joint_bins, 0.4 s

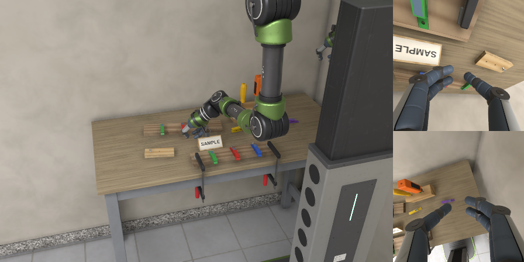R joints 20 -2 130 48 -99 92, 508 -272 361, 50 -5 -87, -21 -98 -6, 25, tips 0 -22 145, 12 20 146, -12 21 146. L joints 8 -12 94 -52 -66 -62, 458 366 96, 45 16 -88, -18 98 9, 19, tips 0 19 145, 12 -18 147, -12 -17 146. Torso joints 824. Base. Camera -956 724 1038, 82 -22 -53, -27 -96 -1

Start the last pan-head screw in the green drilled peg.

128 128 128 128 128 128 50 128 128 128 128 128 128 128 128 128 174 174 85 153 145 40 39 128 128 128 128 128 128 128 128 128 128 128 128 128
